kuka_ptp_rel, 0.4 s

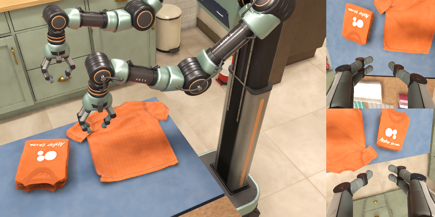R joints 46 -9 63 -5 -100 9, 665 -149 306, 15 4 -99, 99 -8 15, 34, tips 0 -26 145, 12 25 147, -12 25 147. L joints 36 -10 80 -4 -108 -1, 612 150 307, 13 -8 -99, -99 7 -14, 34, tips 0 26 146, 12 -25 147, -12 -25 147. Torso joints 914. Base. Camera 768 993 1162, -31 -66 -68, -91 42 1

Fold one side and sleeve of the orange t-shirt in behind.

R: PTP_REL {A1 0.05, A2 0.02, A3 -0.52, A4 0.03, A5 0.48, A6 0.04}
L: PTP_REL {A1 -0.09, A2 0.06, A3 -0.26, A4 0.05, A5 0.35, A6 0.00}
SET_torso({t1 -37.0})
